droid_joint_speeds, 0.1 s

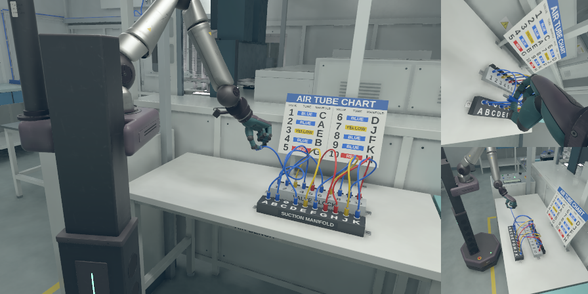R joints 35 47 -28 118 -20 -25 5, 288 -427 224, -24 -30 -92, 78 -62 0, 1, tips 18 35 106, 18 57 108, 7 45 62, -10 42 56, -22 41 51. Torso joints 880. Base. Camera -784 -372 554, 95 8 -29, 9 -100 2

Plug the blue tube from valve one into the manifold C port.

[0.01, 0.53, -0.47, -0.04, 0.24, -0.57, -0.35, 1.00, 0.000, 0.000, 0.000, 0.000, 0.000, 0.000, 0.000, 0.000, 0.000, 0.000, 0.000, 0.000, 0.000, 0.000, 0.000, 0.000, 0.000, 0.000, 0.00]
